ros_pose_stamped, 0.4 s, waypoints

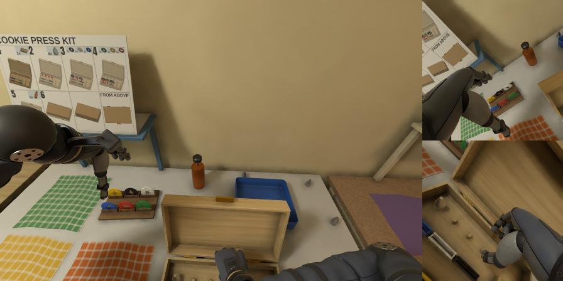R 304 -26 72, 0 0 -100, 98 22 0, 28, tips 15 17 124, 15 77 125, 6 44 74, -10 40 66, -21 39 59. L 427 242 353, 0 0 -100, -100 0 0, 96, tips 15 12 123, 21 -106 124, 4 -106 125, -12 -107 122, -28 -104 102. Base. Head 1 38. Camera 136 2 688, 79 2 -62, 3 -100 0
right_pose: {position: {x: 0.3038, y: -0.0265, z: 0.0716}, orientation: {x: -0.625, y: -0.781, z: -0.002, w: 0.001}}
right_gripper: {position: 0.0279}
right_thumb: {thumb_x: 0.0149, thumb_y: 0.0173, thumb_z: 0.1241}
right_index: {index_x: 0.0148, index_y: 0.0766, index_z: 0.1252}
right_middle: {middle_x: 0.0063, middle_y: 0.0438, middle_z: 0.0743}
right_ring: {ring_x: -0.0100, ring_y: 0.0399, ring_z: 0.0658}
right_little: {little_x: -0.0212, little_y: 0.0395, little_z: 0.0595}
left_pose: {position: {x: 0.4270, y: 0.2417, z: 0.3534}, orientation: {x: 0.707, y: -0.707, z: 0.000, w: 0.001}}
left_gripper: {position: 0.0960}
left_thumb: {thumb_x: 0.0151, thumb_y: 0.0120, thumb_z: 0.1231}
left_index: {index_x: 0.0211, index_y: -0.1057, index_z: 0.1242}
left_middle: {middle_x: 0.0040, middle_y: -0.1062, middle_z: 0.1253}
left_ring: {ring_x: -0.0125, ring_y: -0.1069, ring_z: 0.1215}
left_little: {little_x: -0.0281, little_y: -0.1044, little_z: 0.1022}
base: {forward: 0.0000, left: 0.0000, turn_left: 0.000}
head: {pan: 0.026, tilt: 0.667}

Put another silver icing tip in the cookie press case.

right_pose: {position: {x: 0.3026, y: -0.1751, z: 0.0738}, orientation: {x: -0.607, y: -0.795, z: -0.001, w: -0.001}}
right_gripper: {position: 0.0277}
right_thumb: {thumb_x: 0.0150, thumb_y: 0.0177, thumb_z: 0.1241}
right_index: {index_x: 0.0147, index_y: 0.0771, index_z: 0.1249}
right_middle: {middle_x: 0.0063, middle_y: 0.0439, middle_z: 0.0738}
right_ring: {ring_x: -0.0100, ring_y: 0.0398, ring_z: 0.0657}
right_little: {little_x: -0.0209, little_y: 0.0395, little_z: 0.0596}
left_pose: {position: {x: 0.4267, y: 0.2419, z: 0.3537}, orientation: {x: 0.707, y: -0.707, z: 0.000, w: 0.000}}
